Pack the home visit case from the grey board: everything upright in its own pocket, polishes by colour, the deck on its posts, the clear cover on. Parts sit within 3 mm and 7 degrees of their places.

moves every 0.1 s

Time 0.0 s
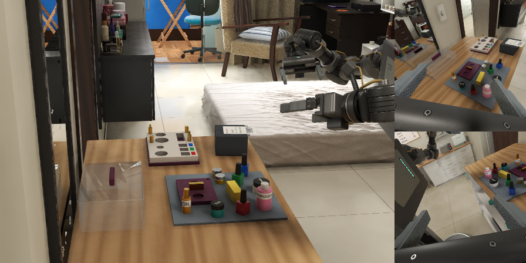C520 R592623706499528404401514505110e647635794 L559602549432532566573538557110e642626486

hold
R500497500 L500497500
R500490500e500491500 L500490500e500490500
R500481500e500482500 L500481500e500481500
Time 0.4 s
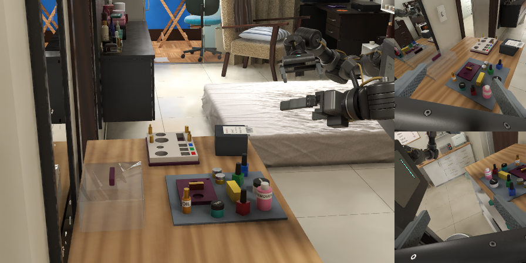C520 R592620706499527404401514505110e647634794 L559599549432532566573538557110e642625485

R500474500e500475500 L500474500e500474500
R501473500e499474500 L501473500e500473499
R500475500e500476500 L501475500e500474499
R500480500e501479500 L500480500e500480501
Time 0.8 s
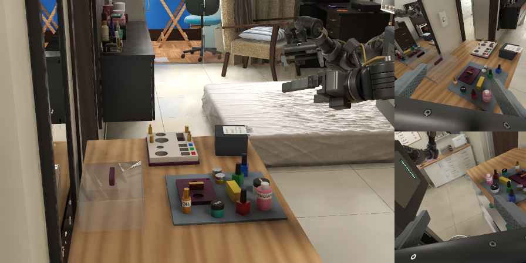C520 R592610706499528404401514505110e647624794 L559589549432532566573538557110e642614485

R500489500e502485500 L500488500e499489502
R500496500
hold
hold
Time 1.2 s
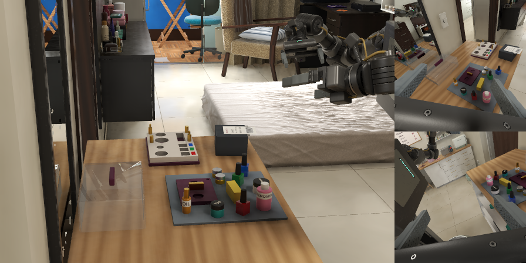C520 R592608706499528404401514505110e647620794 L559587549432532566573538557110e642612486

hold
hold
B502500501
B511500508
B525500518
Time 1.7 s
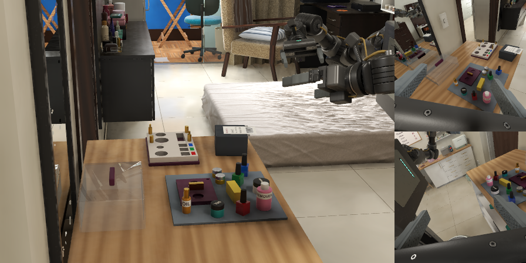C520 R591608706500528404401514504110e645620794 L559587549431532565572538558110e641612486

B540501529
B551502537
R494502498 L494503498 B557502542
B558502540
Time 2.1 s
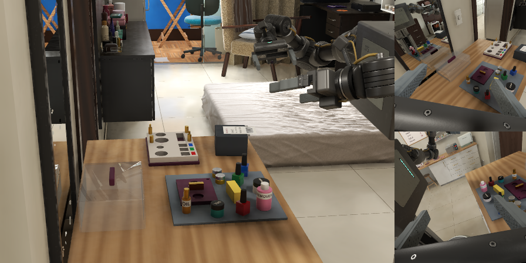C520 R563609696510527404401514494110e609620790 L548587536425532558566538565110e638612482

B553502537
B544501532
B531501523
B516501511
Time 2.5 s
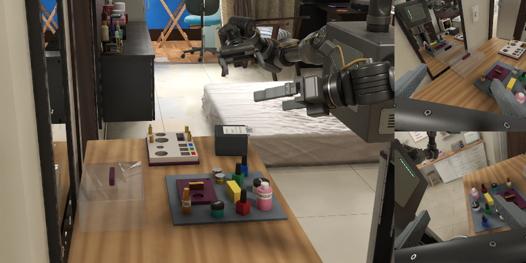C520 R539609684519528406402514484110e575620782 L539588524420532550560537571110e633612479

R504498502 L504498502
hold
L503498502
hold
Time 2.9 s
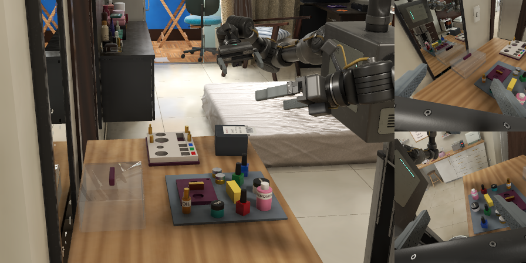C520 R539608684519528406402514484110e574620782 L540587524420532550559538571110e633612479

hold
hold
hold
hold
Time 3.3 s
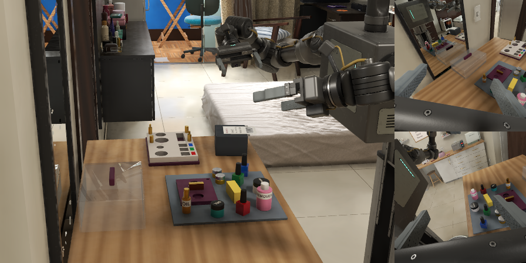C520 R539608684519528406402514484110e574620782 L539587524420532550559538571110e633612479

hold
hold
R497510486503499501500 B500500500
R496520472507499503500
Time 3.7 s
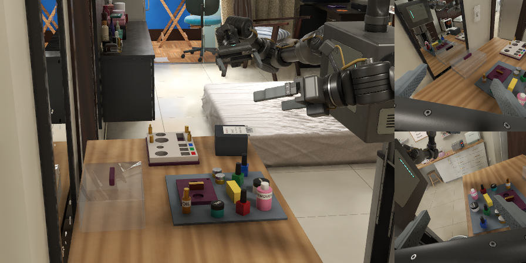C520 R538609683519529406402514484110e573620781 L539587524420532550559538571110e633612479

R494529460510498504500
R493533455511498505460
R492536452512498505460e452509461
R492535452512498505460e455502462
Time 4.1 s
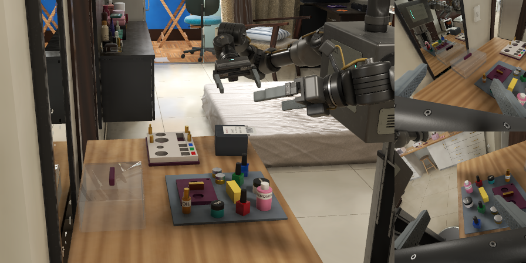C520 R536622665520543412402510483103e556625768 L539587524420532550559538571110e633611479

R493535453513498506460e457494463
R493535453513498506460e459489462
R492535453512498505468e461488459
R491536453512498505500e463489455
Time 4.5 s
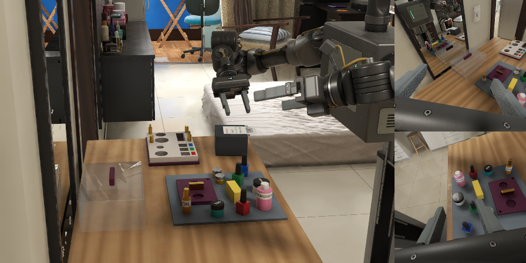C520 R533636647520558421402506480045e539622753 L539587524420532550559538571110e633611479

R491536452512498505500e464488451
R492535453512498506500e468490447
R492535453512498506500e471488444
R492534454512499505500e476491442
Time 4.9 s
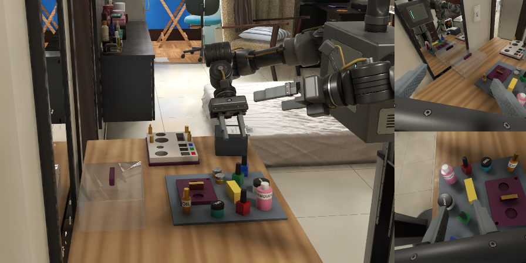C520 R530650628517572433403503478042e526618732 L539587524420532550559538571110e633611479

R492531458511499505500
R493526465509499504500
R495519474507499503500
R497512484504500502500e495494478
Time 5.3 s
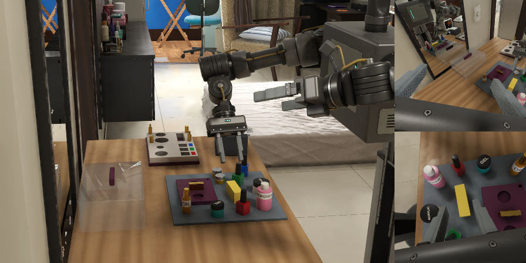C520 R527661613515581443403501476042e521616712 L539587523420532550559538571110e633612479

R499506493
hold
R500500500500500500500
hold
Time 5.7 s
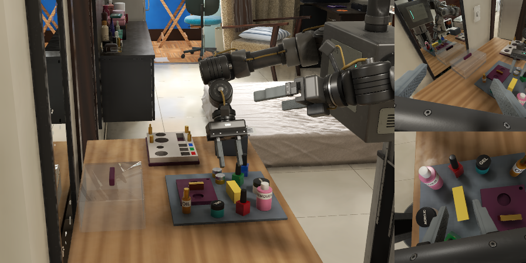C520 R527662612514582444403500476042e520615710 L539587524420532550559538571110e633612479

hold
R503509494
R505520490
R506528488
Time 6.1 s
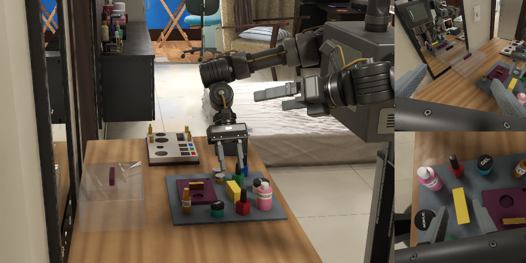C520 R528666609514582444403500476042e521617708 L539587524420532550559538571110e633612479

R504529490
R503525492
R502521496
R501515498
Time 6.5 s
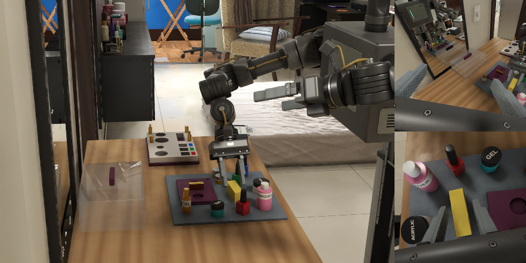C520 R529676606514582444403500476042e523624705 L539587524420532550559538571110e633612479

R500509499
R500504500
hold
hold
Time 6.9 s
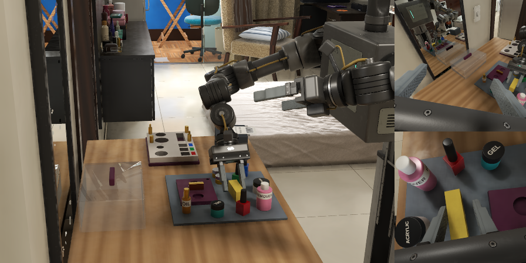C520 R529679606514582444403500476042e523625705 L539587524420532550559538571110e633612479

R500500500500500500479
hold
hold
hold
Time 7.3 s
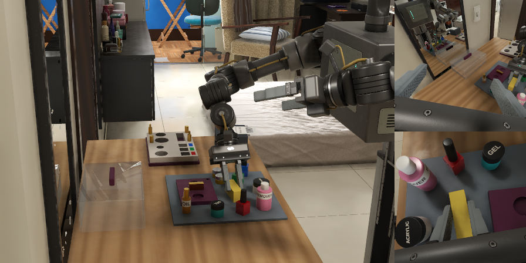C520 R529679606514582444403500476025e523625705 L539587524420532550559538571110e633612479

hold
hold
R500500500500500500495
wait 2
R499483503
R497467508
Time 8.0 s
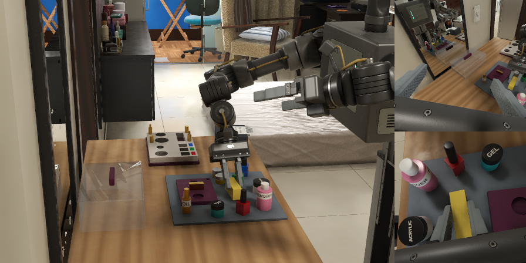C520 R529675606514582444403500476025e523624705 L539587524420532550559538571110e633612479

R492459521
R487464535500501500500
R482473547
R480483553500502500500
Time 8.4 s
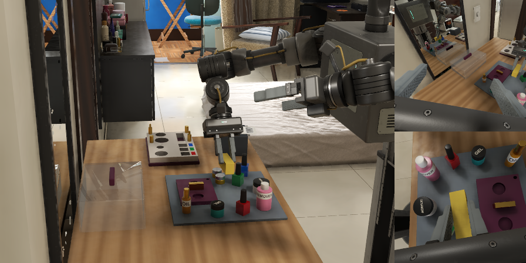C520 R523662621513582444403500477025e521615716 L539587524420532550559538571110e633612479

R479491555
R478495556
R478497556500501500500
R479499556500502499500e517485546
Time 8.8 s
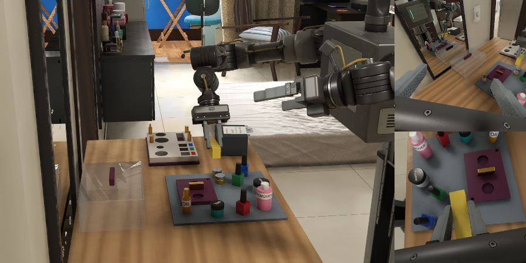C520 R515660643512582444402500479025e526611736 L539587524420532550559538571110e633612479

R479499556e518482543
R478498556500502500500e519482540
R478499556
R478499555501502500500
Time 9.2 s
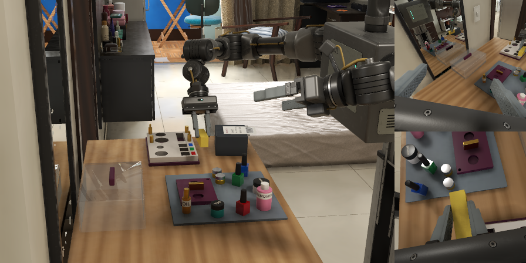C520 R506659665511582443402500481025e534605752 L539587524420532550559538571110e633612479

R479499555
R479498556
R479498555500501500500e514483519
R478499556500502500500e511479516
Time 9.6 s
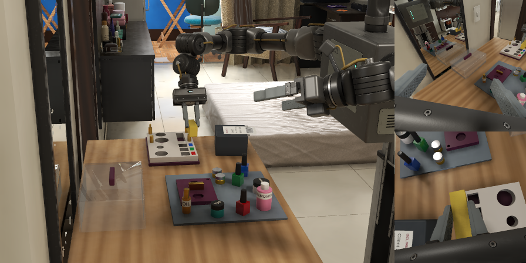C520 R497659687510582443401500483025e540600761 L539587524420532550559538571110e633612479

R478499556e508477512
R479500555501502500500e504478508
R481503549e501482502
R483505541e498485498
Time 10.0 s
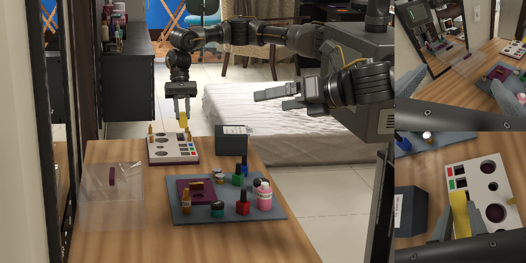C520 R489659708509582443401501485025e542592765 L539587524420532550559538571110e633612479

R489508527500501500500e497491498
R494509514e498498498
R498507505e498502499
hold
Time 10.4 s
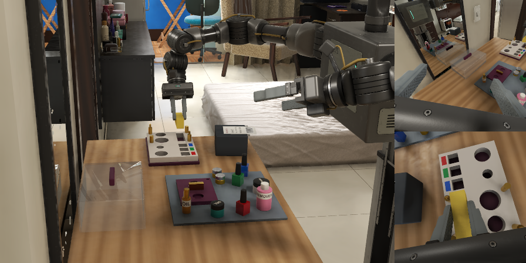C520 R487662714509582443401501486025e541590764 L539587524420532550559538571110e633612479

hold
hold
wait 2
R502511500
R504521499
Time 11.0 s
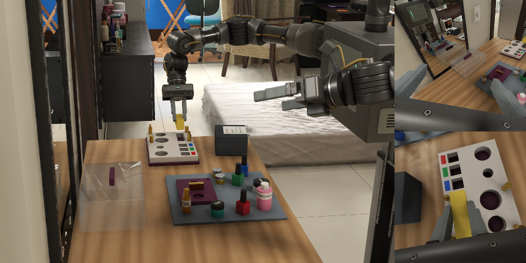C520 R487665714509582443401501486025e541591764 L539587524420532550559538571110e633612479

R504525499
R502520500500500501500
R500514500
R500508500
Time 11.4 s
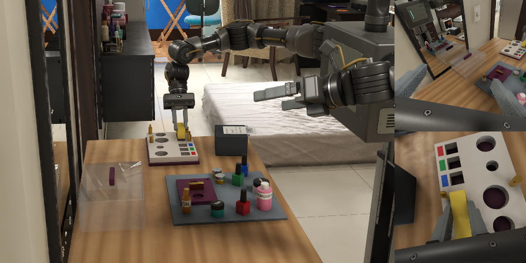C520 R488672714508582443401500486025e542595764 L539587524420532550559538571110e633612479

R500506500
R500507500
R500508500
R500509500
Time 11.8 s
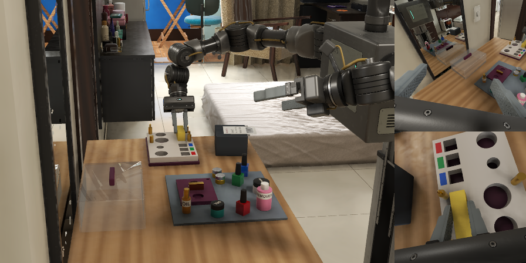C520 R488675714508582443401500486025e541596764 L539587524420532550559538571110e633612479

R500510500
R500510500
hold
hold
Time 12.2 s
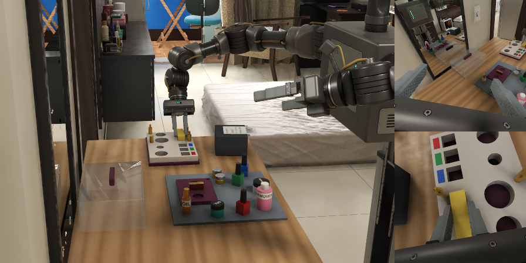C520 R488678714508582443401500486025e541598763 L539587524420532550559538571110e633612479

hold
R500501500500500500510
R500501500500500500508
hold
hold
